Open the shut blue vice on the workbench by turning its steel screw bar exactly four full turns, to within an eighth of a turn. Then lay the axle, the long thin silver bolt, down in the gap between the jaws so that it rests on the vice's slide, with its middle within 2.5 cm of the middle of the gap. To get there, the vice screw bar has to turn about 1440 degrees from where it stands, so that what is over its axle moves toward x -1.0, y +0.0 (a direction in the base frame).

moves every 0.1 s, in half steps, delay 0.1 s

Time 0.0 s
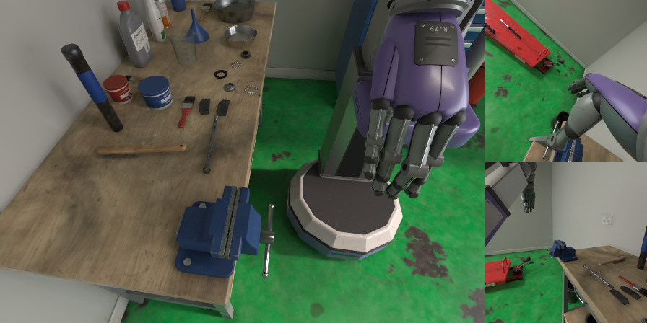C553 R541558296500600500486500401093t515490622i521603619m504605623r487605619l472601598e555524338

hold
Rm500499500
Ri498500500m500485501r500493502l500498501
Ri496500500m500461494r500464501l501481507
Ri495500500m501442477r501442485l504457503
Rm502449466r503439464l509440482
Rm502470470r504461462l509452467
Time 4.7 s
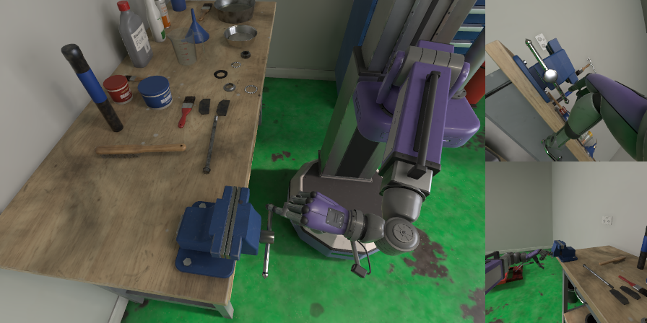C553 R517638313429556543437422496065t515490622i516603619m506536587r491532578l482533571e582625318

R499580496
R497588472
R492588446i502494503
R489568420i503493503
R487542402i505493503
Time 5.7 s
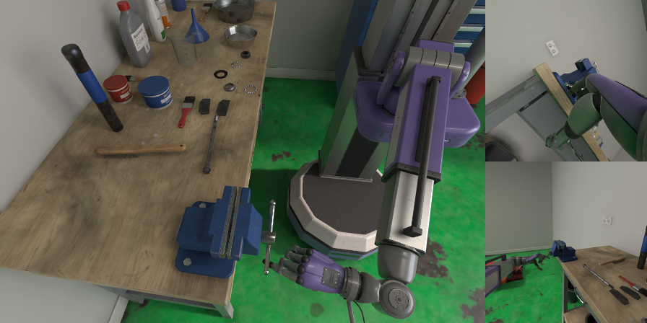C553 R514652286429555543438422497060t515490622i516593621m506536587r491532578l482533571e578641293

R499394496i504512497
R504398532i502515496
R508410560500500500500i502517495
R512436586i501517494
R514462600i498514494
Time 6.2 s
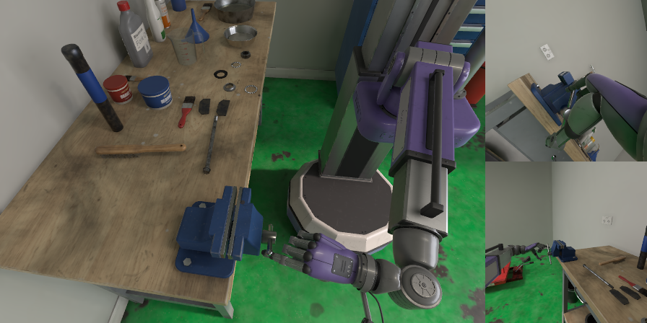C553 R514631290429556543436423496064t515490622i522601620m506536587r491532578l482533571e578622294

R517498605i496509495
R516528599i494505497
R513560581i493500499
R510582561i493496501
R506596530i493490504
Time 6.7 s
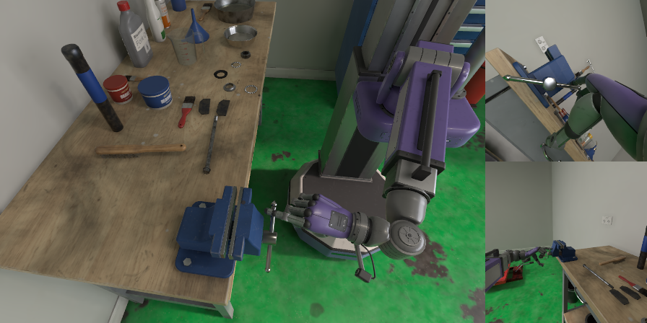C553 R518636311428555543437422495072t515490622i520617612m506536587r491532578l482533571e583623316

R501604498i494484506
R496596462i496480508
R493584434i500478508
R491556409i503478508
R487530398i504483505
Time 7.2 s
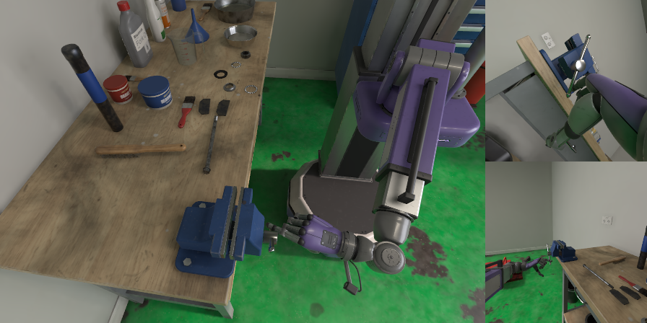C553 R518656306428555543438422497065t515490622i511603618m506536587r491532578l482533571e582641313

R485492396
R485462403i504496501
R489430420i504501500
R492410446i504505500
R497396480i503508500
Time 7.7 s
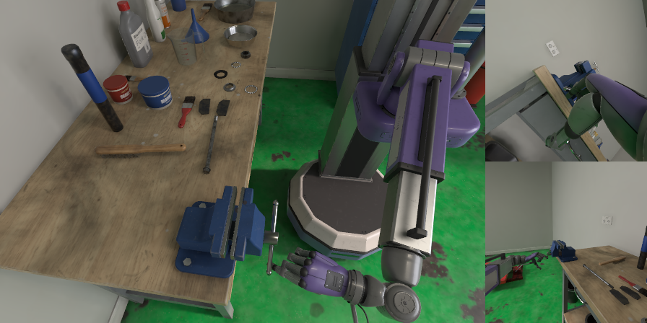C553 R515650285429556543437422497055t515490622i515583622m506536587r491532578l482533571e578639291

R501394512i502511499
R506404546i501514498
R509418574i500517497
R513446596i497519497
R516476607i495517497
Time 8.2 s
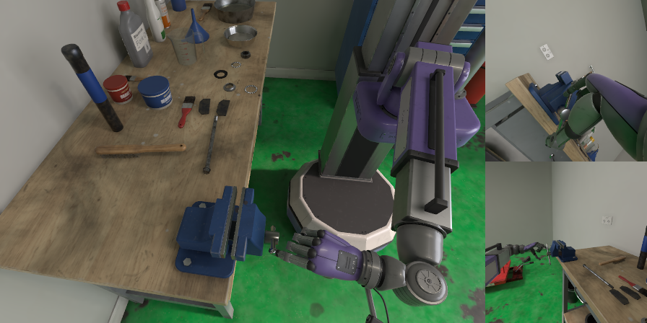C553 R517630291429556542436423496056t515490622i521586622m506536587r491532578l482533571e580621296

R515510604i494512497
R514534592i493504498
R511546565i494498500
R508546545i495494501
R506530523i496491502
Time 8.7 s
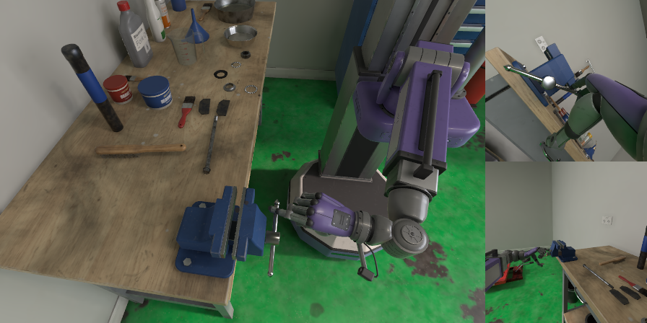C553 R519635311429556542437422496066t515490622i517606617m506536587r491532578l482533571e584623316

R503514510i497490502
Ri498491502
Ri500492502
Ri501492502
Ri501491502
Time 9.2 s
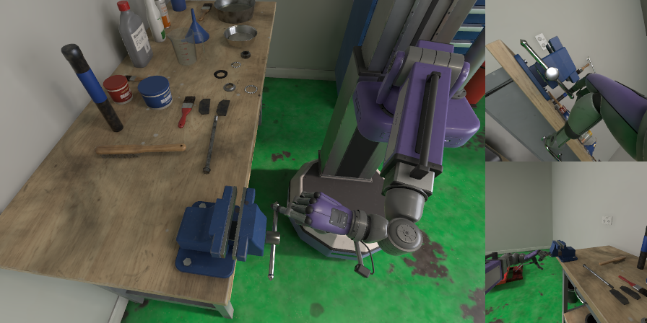C553 R520638313429556543437423496063t515490622i513598619m506536587r491532578l482533571e584626318

Ri501491502
R502506501i501492502
R503524505i502494502
R505548503498500501500
R502572493
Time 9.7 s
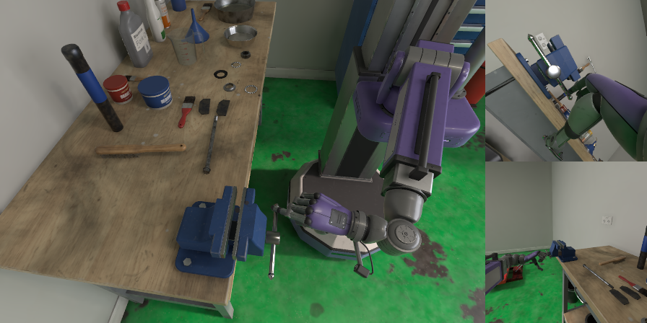C553 R520640313429556543437422497062t515490622i515597620m506536587r491532578l482533571e584627319

R497584474
R493584448
R491568426i502491502
R488544408i503492502
R486514398
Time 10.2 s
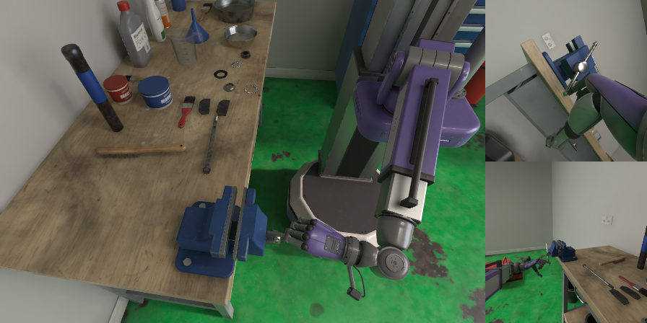C553 R519657304429555543438422498061t515490622i514594621m506536587r491532578l482533571e583642310

R486480398i504498501
R487448410
R490420432i503505499
R494404460i503509498
R498394494i502512498
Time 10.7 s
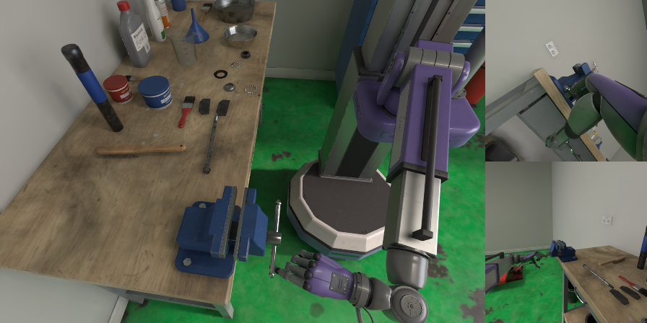C553 R517649284429556543437423498056t515490622i517584622m506536587r491532578l482533571e580638290

R503396526i500515497
R507408558i500517497
R510428584i497517496
R514458602i496515497
R514490608i495511497
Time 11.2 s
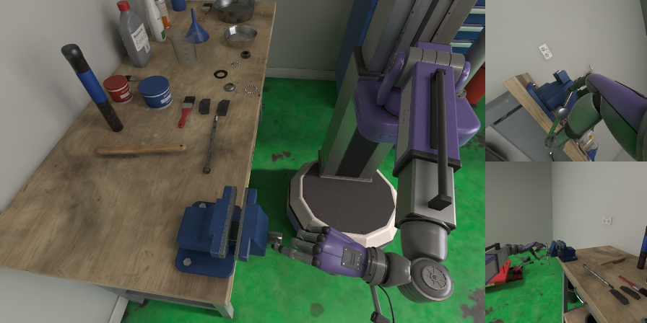C553 R519629292429557542436423496060t515490622i521594621m506536587r491532578l482533571e582620297

R515524604i494505498
R513554590i494499499
R511580565i493494501
R508596537i495490503
R503602503i495485504
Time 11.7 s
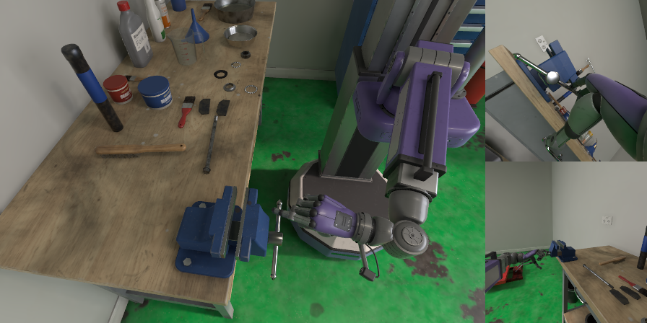C553 R521639312428556542437422496068t515490622i517609616m506536587r491532578l482533571e586626317

R497598472i497482505
R492584440i499480505
R489560418
R486530400i503488503
R485498396i503494502
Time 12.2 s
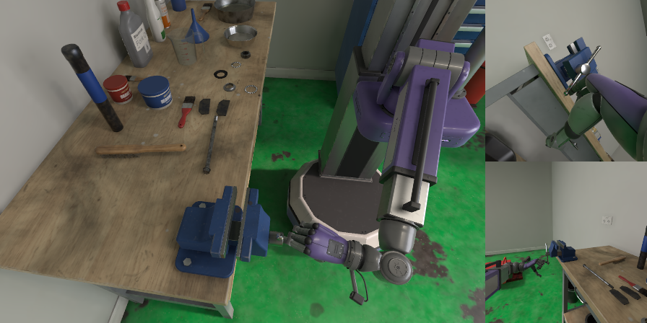C553 R520658301429556543438422498060t515490622i512593620m506536587r491532578l482533571e584643308

R487464402i503497501
R489436420i504501501
R492412446i504504500
R495398474i503507500
R500394508i502511499
